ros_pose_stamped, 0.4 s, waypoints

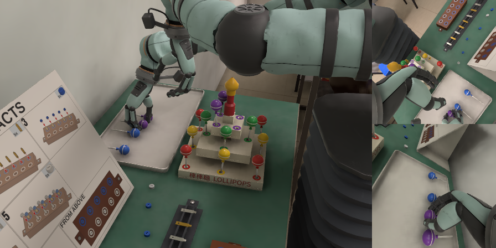R 581 -181 822, -13 -12 -98, 69 70 -17, 18, tips 13 24 104, 20 54 105, 6 54 105. L 505 -65 999, 57 -17 -80, 76 -27 60, 32, tips 12 -17 105, 20 -61 105, 6 -62 106. Base. Camera 403 713 1398, 6 -84 -54, -100 -8 2
right_pose: {position: {x: 0.5806, y: -0.1807, z: 0.8215}, orientation: {x: -0.380, y: -0.921, z: 0.080, w: 0.036}}
right_gripper: {position: 0.0180}
right_thumb: {thumb_x: 0.0130, thumb_y: 0.0236, thumb_z: 0.1042}
right_index: {index_x: 0.0198, index_y: 0.0542, index_z: 0.1054}
right_middle: {middle_x: 0.0056, middle_y: 0.0541, middle_z: 0.1052}
left_pose: {position: {x: 0.5047, y: -0.0649, z: 0.9990}, orientation: {x: 0.773, y: 0.552, z: 0.194, w: 0.247}}
left_gripper: {position: 0.0325}
left_thumb: {thumb_x: 0.0124, thumb_y: -0.0166, thumb_z: 0.1045}
left_index: {index_x: 0.0204, index_y: -0.0615, index_z: 0.1053}
left_middle: {middle_x: 0.0058, middle_y: -0.0619, middle_z: 0.1056}
base: {forward: 0.0000, left: 0.0000, turn_left: 0.000}

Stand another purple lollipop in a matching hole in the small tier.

right_pose: {position: {x: 0.5800, y: -0.1810, z: 0.8227}, orientation: {x: -0.380, y: -0.921, z: 0.080, w: 0.036}}
right_gripper: {position: 0.0038}
right_thumb: {thumb_x: 0.0140, thumb_y: 0.0367, thumb_z: 0.1003}
right_index: {index_x: 0.0187, index_y: 0.0469, index_z: 0.1034}
right_middle: {middle_x: 0.0053, middle_y: 0.0484, middle_z: 0.1027}
left_pose: {position: {x: 0.4768, y: -0.0982, z: 0.9964}, orientation: {x: 0.669, y: 0.623, z: 0.260, w: 0.311}}
left_gripper: {position: 0.0320}
left_thumb: {thumb_x: 0.0117, thumb_y: -0.0165, thumb_z: 0.1046}
base: {forward: 0.0002, left: 0.0001, turn_left: 0.000}
